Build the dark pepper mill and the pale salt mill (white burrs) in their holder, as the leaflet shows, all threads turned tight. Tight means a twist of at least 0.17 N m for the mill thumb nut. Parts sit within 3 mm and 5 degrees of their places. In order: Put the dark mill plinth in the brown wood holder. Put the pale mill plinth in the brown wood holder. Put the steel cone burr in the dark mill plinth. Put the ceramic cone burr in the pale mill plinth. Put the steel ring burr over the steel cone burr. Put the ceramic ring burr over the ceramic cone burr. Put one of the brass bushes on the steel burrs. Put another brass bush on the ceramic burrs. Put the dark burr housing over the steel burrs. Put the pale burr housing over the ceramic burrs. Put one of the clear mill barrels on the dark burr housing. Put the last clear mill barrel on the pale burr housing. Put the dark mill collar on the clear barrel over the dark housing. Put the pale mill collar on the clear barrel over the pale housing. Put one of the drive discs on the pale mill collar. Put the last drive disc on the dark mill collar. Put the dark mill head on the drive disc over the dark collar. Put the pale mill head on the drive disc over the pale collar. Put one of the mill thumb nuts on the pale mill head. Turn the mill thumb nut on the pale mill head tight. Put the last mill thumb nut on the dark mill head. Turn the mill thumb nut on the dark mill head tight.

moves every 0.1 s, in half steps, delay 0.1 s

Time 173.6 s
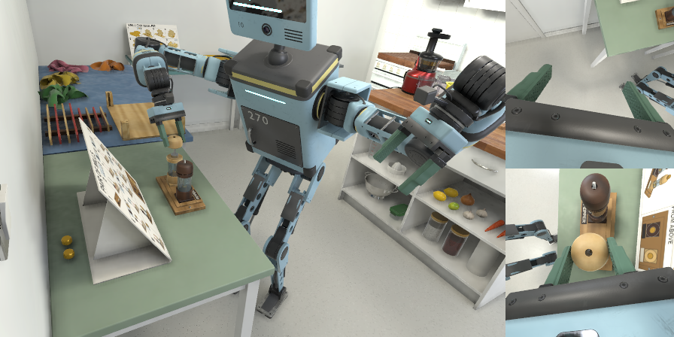C529 R450629506534587463426500432052e404575598 L574576391450586497495500600110e625582444

R500528500504500494500
R498524501504500494500e498506494
R497518499e499502496
R499512498501500497500e499502498
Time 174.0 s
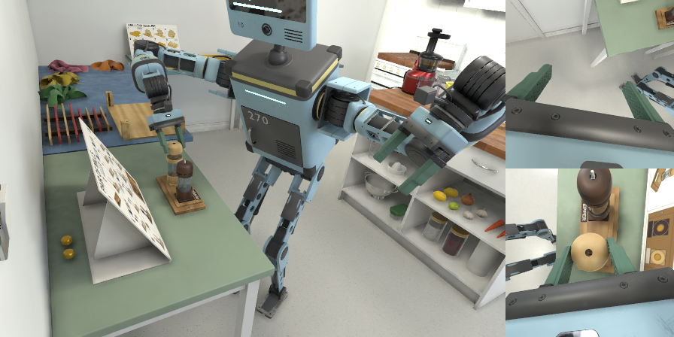C529 R450634506537586465426504432052e404577597 L574576391450586497495500600110e625582444

R500508500500500500500
R500508500499500503500
R501510502498500505500
hold
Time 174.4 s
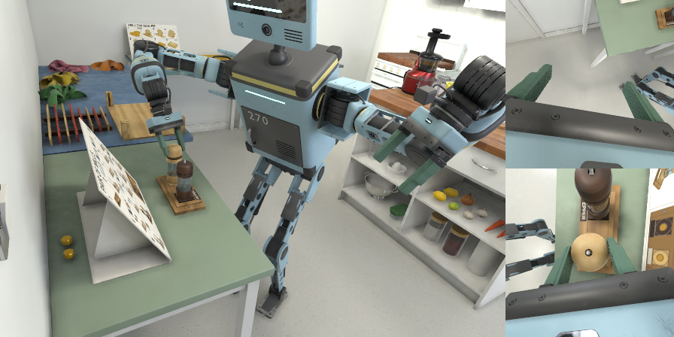C529 R450636506536586465426503432052e404577597 L574576391450586497495500600110e625582444

hold
hold
R500502500498500501500
R500506500497500503500
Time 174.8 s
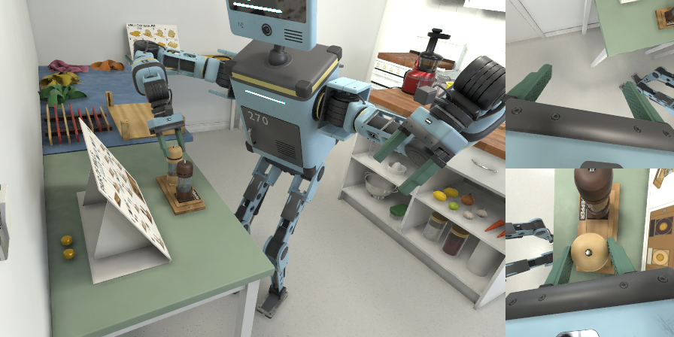C529 R450637506535586464426501432052e404577597 L574576391450586497495500600110e625582444

R500508500
R500506500501500502514
R500504500
R500504500500500500500
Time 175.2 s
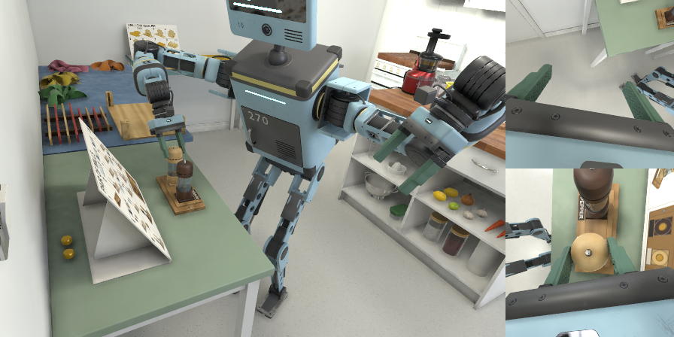C529 R450638506533587463426500432066e404578597 L574576391450586497495500600110e625582444

hold
hold
hold
R487486516
R470470533
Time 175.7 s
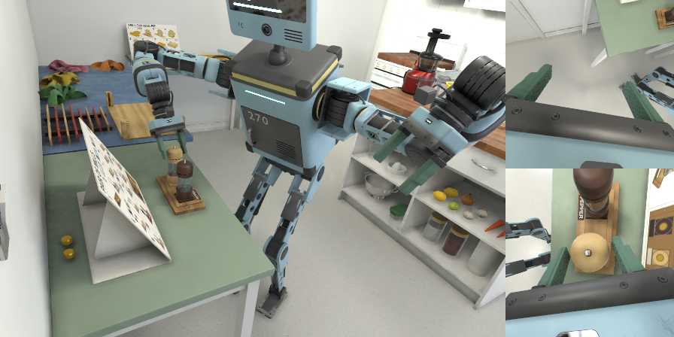C529 R450638506534587463426500432066e404578599 L574576391450586497495500600110e625582444

R453454551500508500500
R441444562500516500500
R435440569500522500500
R432438572502526499500
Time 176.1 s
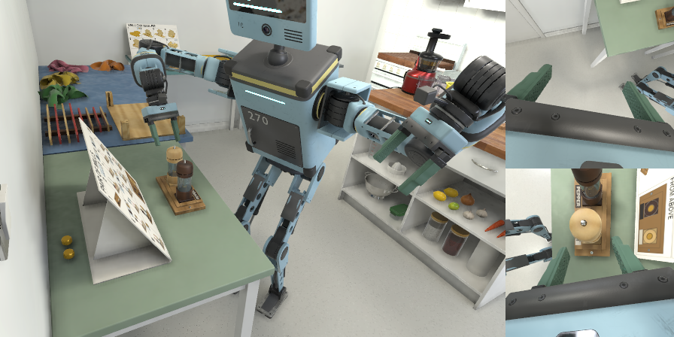C529 R439627518530586460421499439066e407579618 L574576391450586498495500600110e625582444

R433440570502528499500
R437444564500528500500
R451456550500526500500
R464468534500522500500
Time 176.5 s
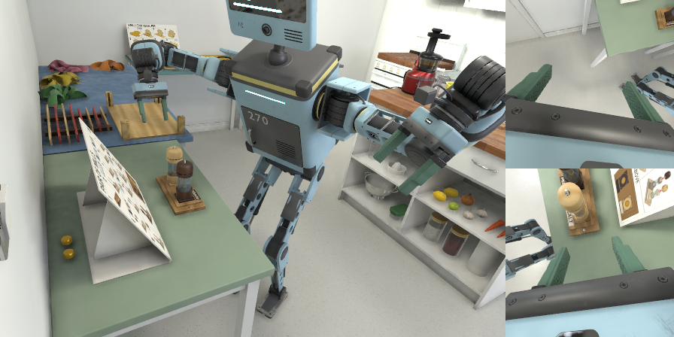C529 R425615532522586454410500456066e413583634 L574576391450586498495500600110e625582444

R481484516503514501500
R493496505
R500500500500500500500
hold
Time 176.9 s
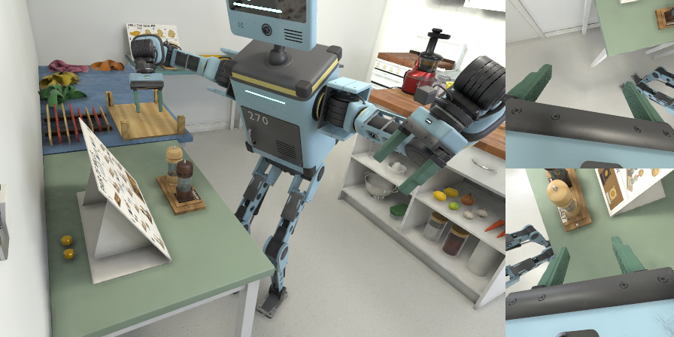C529 R422612536518587454407500464066e414584636 L574576391450586498495500600110e625582444

hold
hold
L499500498
L498500494497498499500
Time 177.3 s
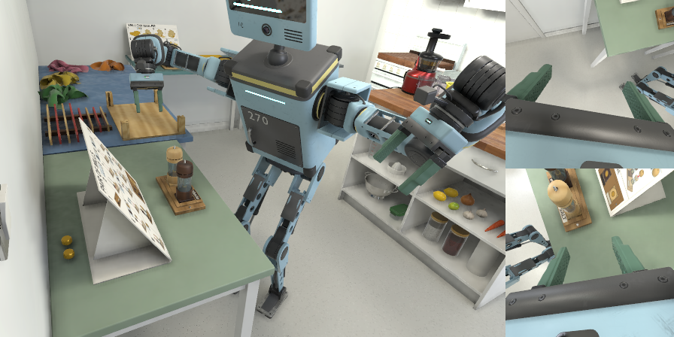C529 R422612536518586453407500463066e414584636 L574576391450586497495500600110e625582444

L496502489493496498500
L496502484488492498500
L496500478487490499500
L493498472483488500500
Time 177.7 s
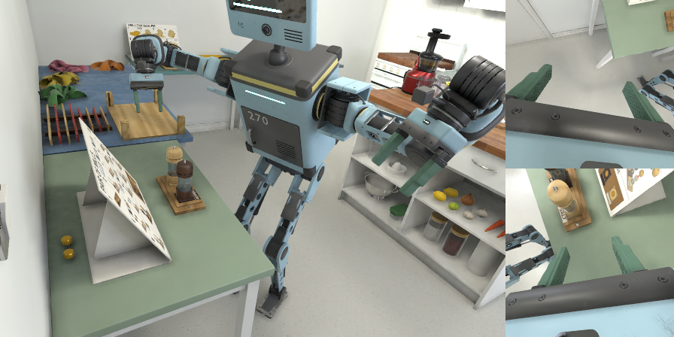C529 R422612536518586453407500463066e414584636 L573577388451586489490507599110e625582444

L491498467478488500500e513498506
L492498462474486500500
R500500500 L490492459470486499500
L489488457465486499500
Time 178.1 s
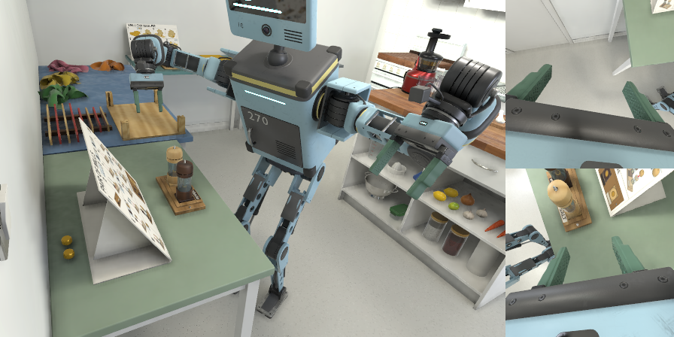C529 R422612536518586453407500463066e414584636 L571576380453582468480526595110e628583446

L487484456461488500500e519502510
L486478458458488502500e522500513
L483470462453492501500e520504512
L478464466451496500500e517506510
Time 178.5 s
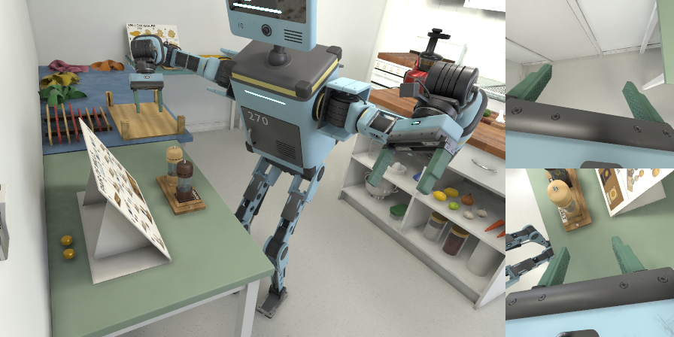C529 R422612536518586453407500463066e414584636 L568571371456568441473553580110e631583448

L472462472449498501500e517506510
L464458480444502499500e523504515
L447468486441508493500e514504509
L435480489440512485500e503506501
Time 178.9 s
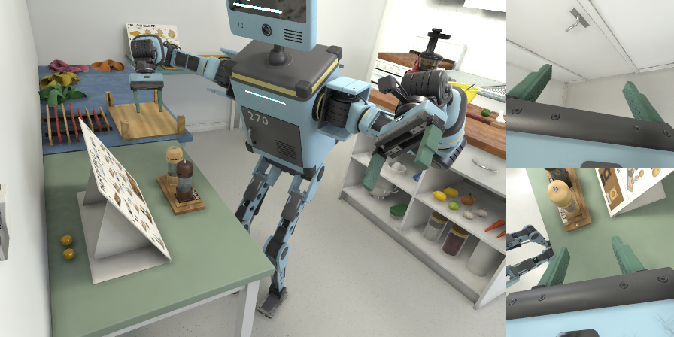C529 R422612536518586453407500463066e414584636 L559563366456539420476581553110e635584450

L439486492438516479500e506510504
L464474497437518478500e520504513
L493462503437518478500
L509460512438518475500
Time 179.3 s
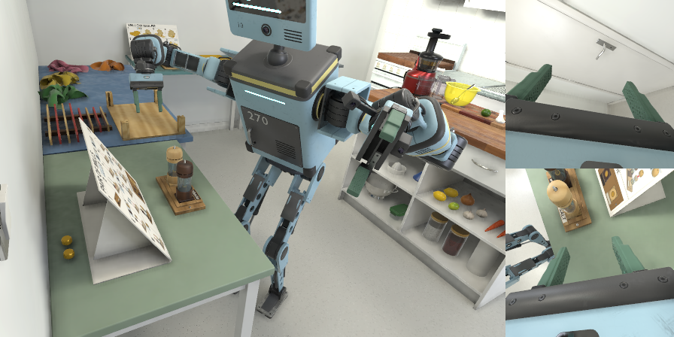C529 R422612536518586453407500463066e414584636 L551557366449508414495599512110e638585452

L517474517438518469500
L526496522440516462500
L534520527441512454500
L536542535443514447500
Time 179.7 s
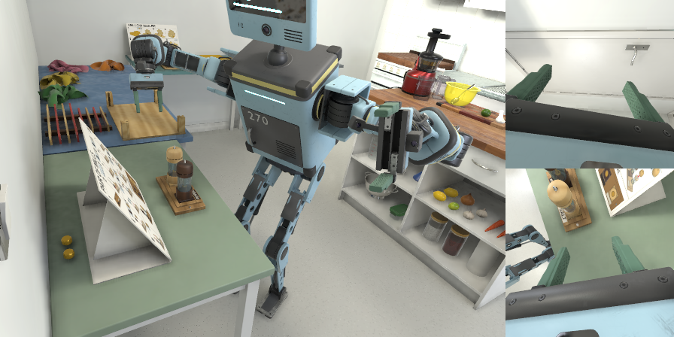C529 R422612536518586453407500463066e414584636 L556556371438487423521592467110e648586461

L533560545447516443500
L530572553452520444500
L528582560458522443500
L530594565463524444500
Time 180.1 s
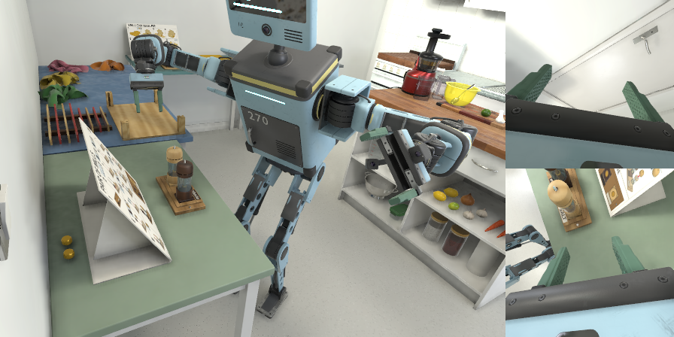C529 R422612536518586453407500463066e414584636 L563571382423490437546559434110e658585473

L532602569468528446500
L535604572473530448500
L538606575478528451500
L539602577484528455500
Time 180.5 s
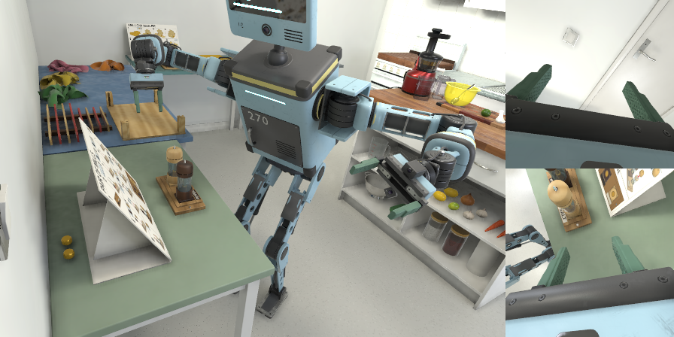C529 R422612536518586453407500463066e414584636 L571594397412510454547524415110e664584486

L540594574488528459500
L544588573492528462500e515492544
L543580571495526465500e511490539
L541570565496524469500e510490535
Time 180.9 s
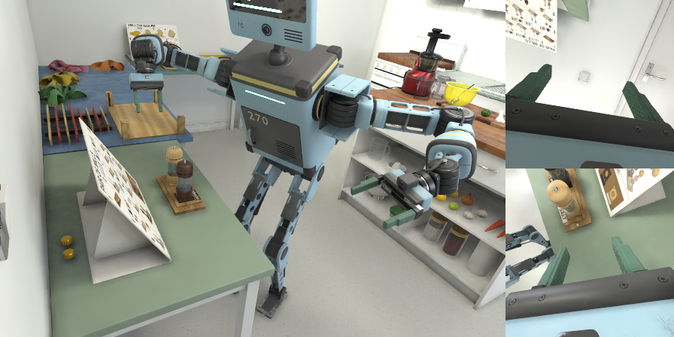C529 R422612536518586453407500463066e414584636 L580613413410532471533506406110e667581496

L538560558499522475500e507492529
L533550551498518479500e507496528
L528542545500514483500
L522530534502512488500
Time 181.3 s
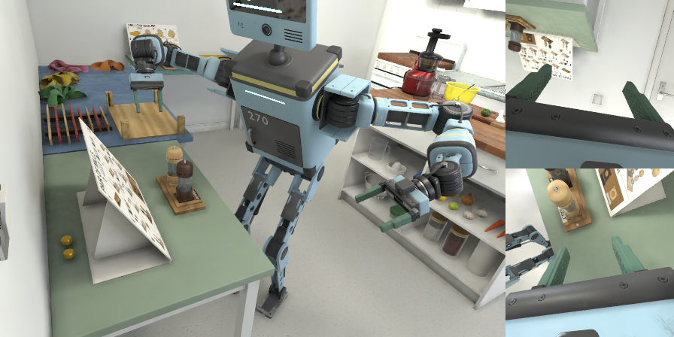C529 R422612536518586453407500463066e414584636 L588624425413546482520500402110e669580502

L516520524503508490500
L509512512500504496500
L504504505499502498500
L500500500
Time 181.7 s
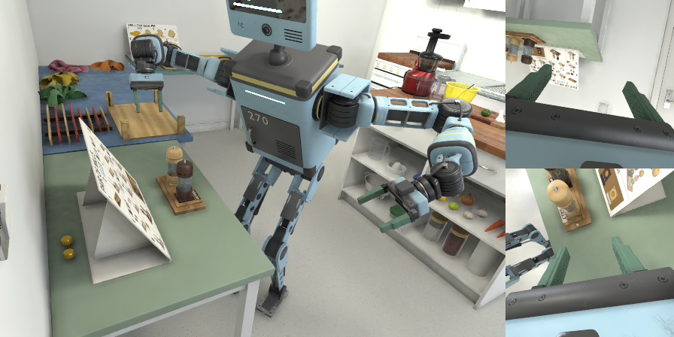C529 R422612536518586453407500463066e414584636 L590627428414550486516500401110e669579504

hold
hold
hold
B500502496
B500505490
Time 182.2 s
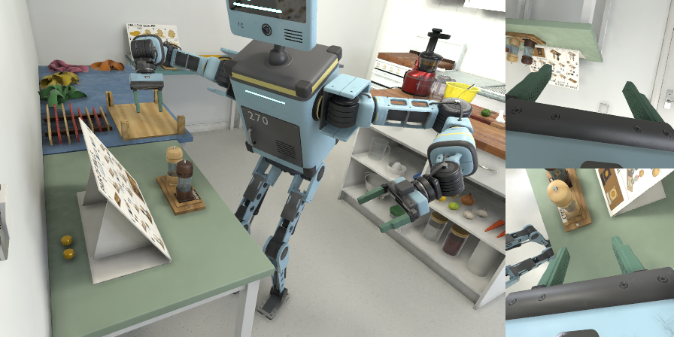C529 R422612536518586453407500463066e415584636 L590627428415550486516500401110e669579503

B499510483
B499514476
B499517468
B500520462
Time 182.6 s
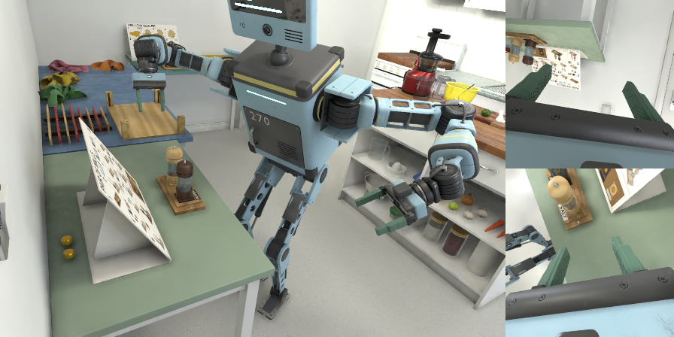C529 R424612541516586452405500469066e424584642 L585627423414550491510500400110e669579491

B500523456
B500526450
B499529445
B499532441
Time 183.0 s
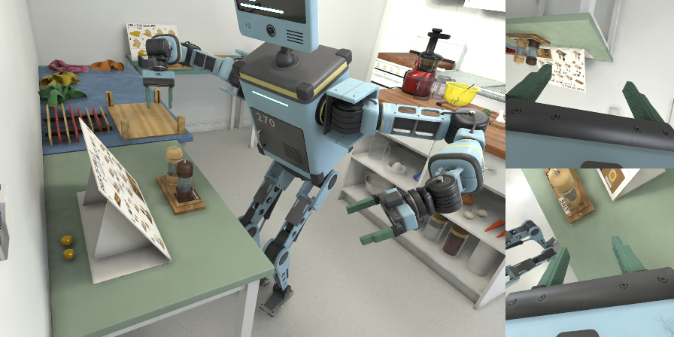C529 R429612551509586451402500482066e445584653 L573627413413550503496500400110e665579468

B500534436
B500535434
B500537430
B500538429
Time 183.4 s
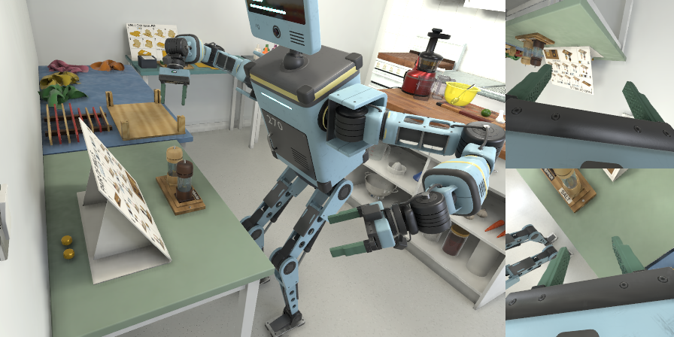C529 R439612565499586450400500502066e475584662 L554627402416550520477500403110e654579437

B500539427
B500539427
B500539426
B500539427
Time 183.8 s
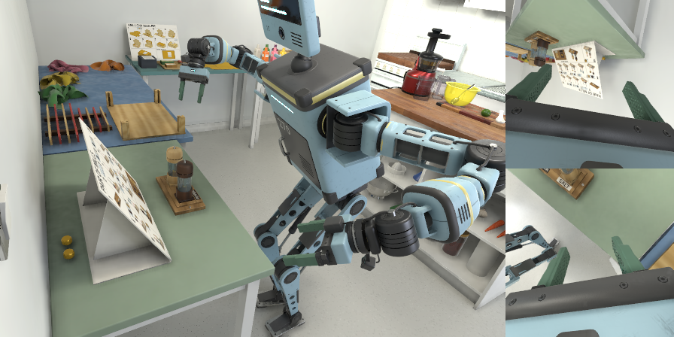C529 R454612578488586451403500523066e510584664 L530627393422550538456500410110e635579406

B500538429
B500536432
B500535434
B500533438
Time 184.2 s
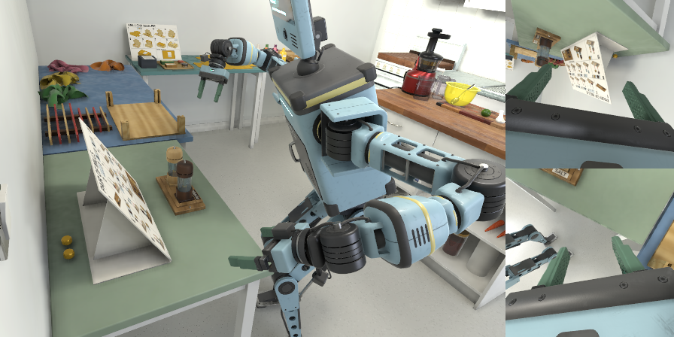C529 R470612587478586455410500543066e543584660 L506627390432550553438500421110e612579381

B499530443
B499528448
B499525453
B500522458
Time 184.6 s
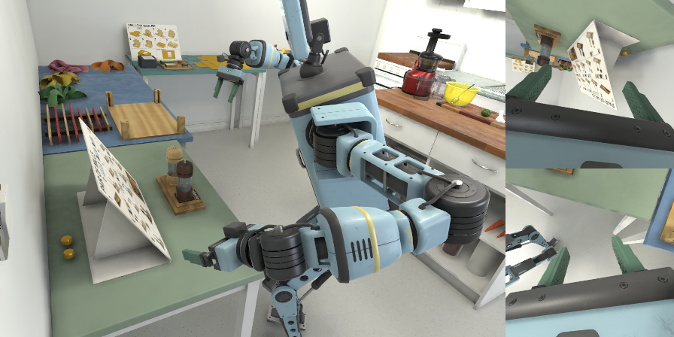C529 R485612592471586459418500558066e567584652 L486627392442550564426500433110e591579365

B500519464
B499516471
B499511478
B500507486
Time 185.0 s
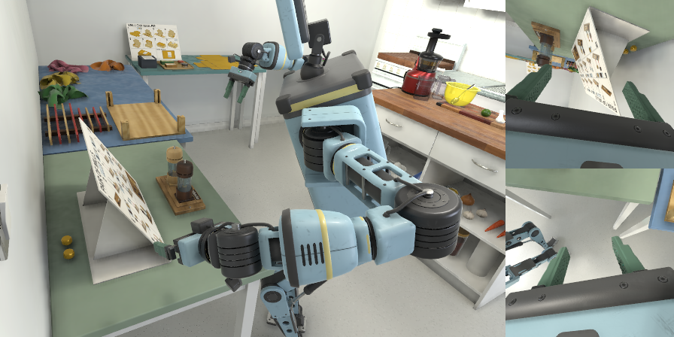C529 R493612593467587462425500566066e580584645 L475627394449550570420500441110e577579358

B500504493
hold
hold
hold
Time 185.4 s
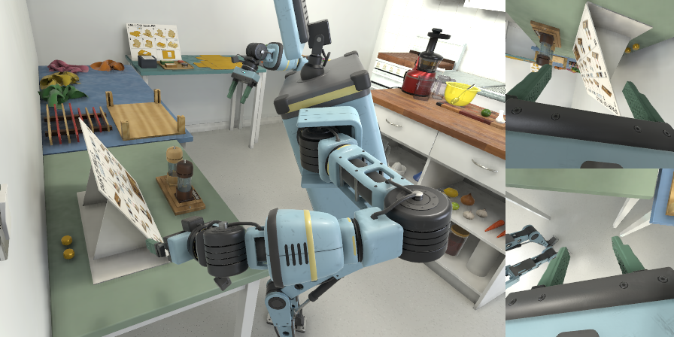C529 R495612593466587463426500567066e582584644 L473627395450550571418500442110e575579357

hold
hold
L486518508506500498460
L473536519512502493460
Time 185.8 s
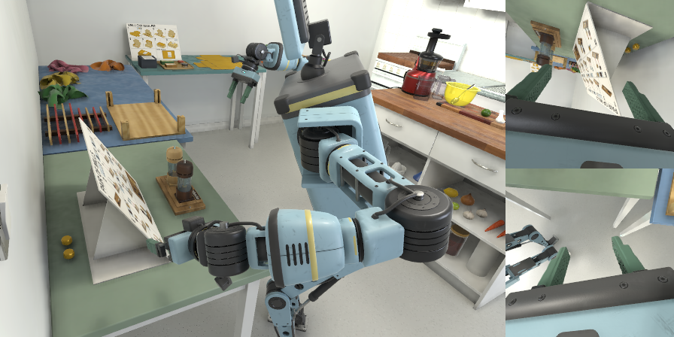C529 R495612594466586463426500567066e582584644 L473627395450550571419500442110e574580357

L464546527526504483460
L462548528539506474460
L461552531546508469462
L459552531543508468500
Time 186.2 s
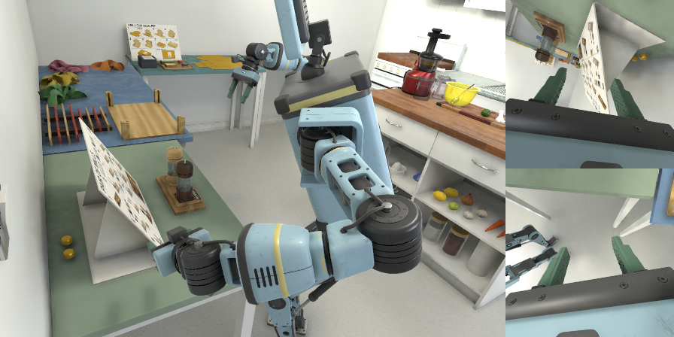C529 R495612594466587463426500567066e582584644 L465637401459539582418525448054e556586354

L458552530533506474500
L459550531521504483500
L464532540512500491500
L468512549
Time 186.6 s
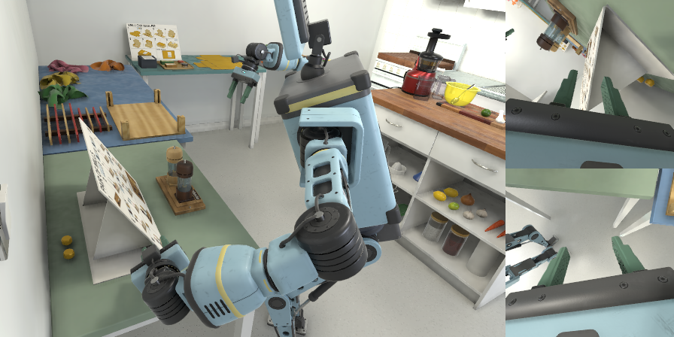C529 R495612594466587463426500567066e582584644 L456648408469526591423549460038e537590355

L474500549
L478500543
L483500528
L488500520500500500462
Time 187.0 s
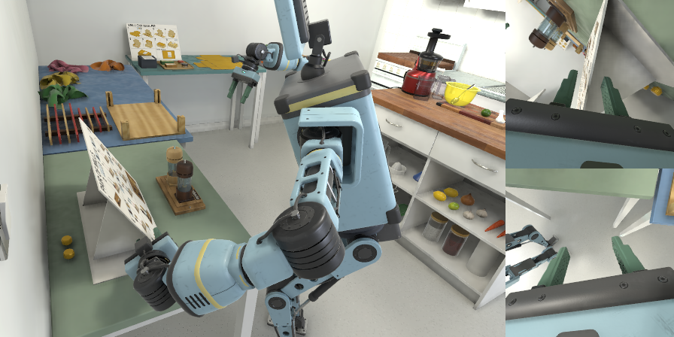C529 R495612594466586463426500567066e582584644 L451648418468526591423549459038e532591357

L495500509
hold
L500500500
hold
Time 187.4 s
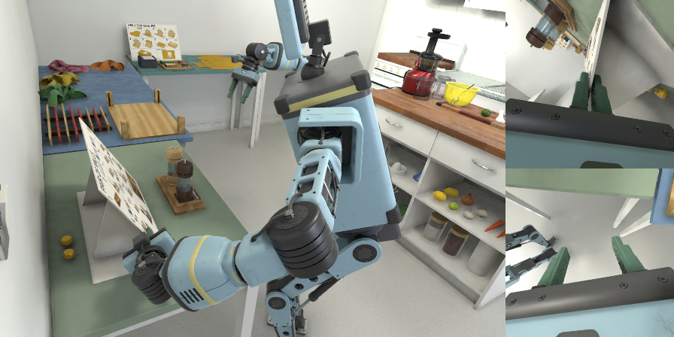C529 R495612594466586463426500567066e582584644 L450648419468525591423550460003e531591357

hold
hold
hold
L504500505
L507500512499498503500
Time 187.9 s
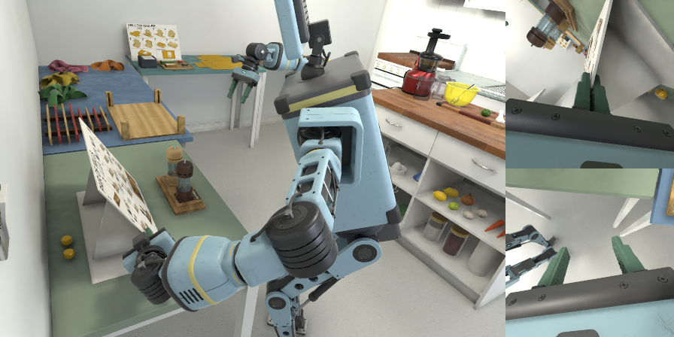C529 R495612594466587463426500567066e582584644 L450648420468525591423550460003e531591357

L513502523498496501500
L518502529498496501500
L521502532498496501500
L521502532498496501500
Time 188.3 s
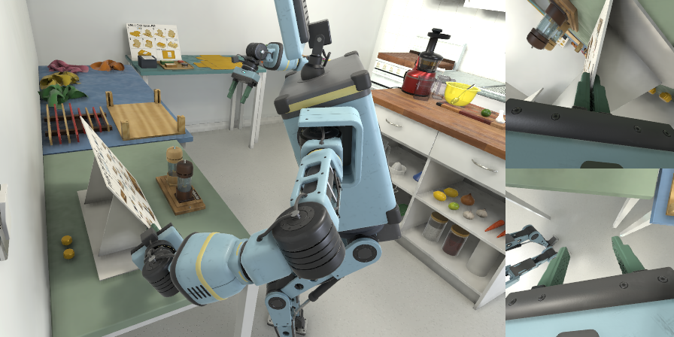C529 R495612594466586463426500567066e582584644 L454648425465525590425550457003e535591356

L517502526498498501500
L511502517498500501527
L506502509498500501500
hold
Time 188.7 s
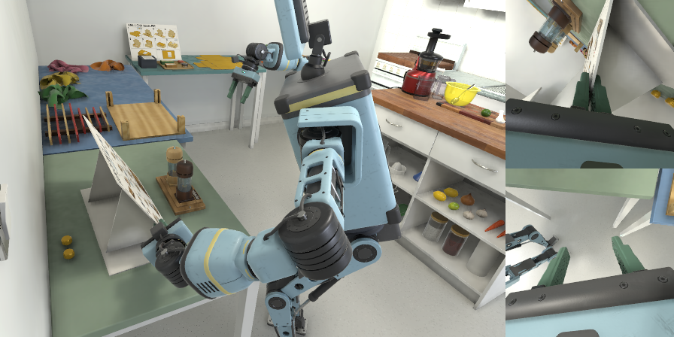C529 R495612594466587463426500567066e582584644 L456648429463526589426549455019e536590356

hold
L501500497
L509500484
L521500466
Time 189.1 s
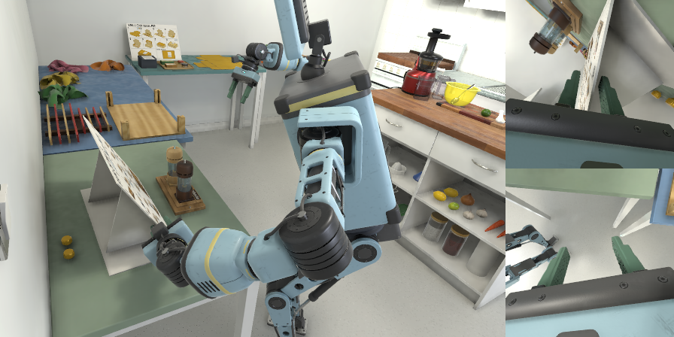C529 R495612594466586463426500567066e582584644 L457648428463526589426549455030e537590355

L533500448
L537500440
L525500460
hold
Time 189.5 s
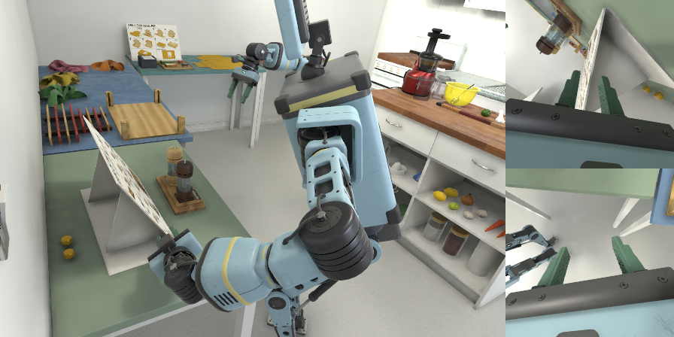C529 R495612593466586463426500567066e582584644 L463648417463526589426549455030e545588354

L500500500
Le503504497
hold
hold
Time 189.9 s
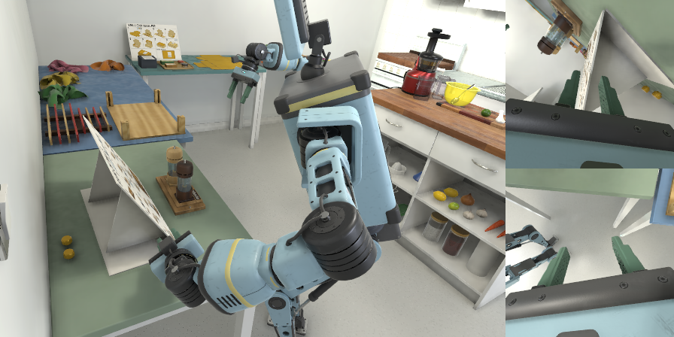C529 R495612594466586463426500567066e582584644 L463648417463526589425549455030e546589354

L482494481494498500512
L462486463486494503500
L446480446483492505500
L436476437481492506500
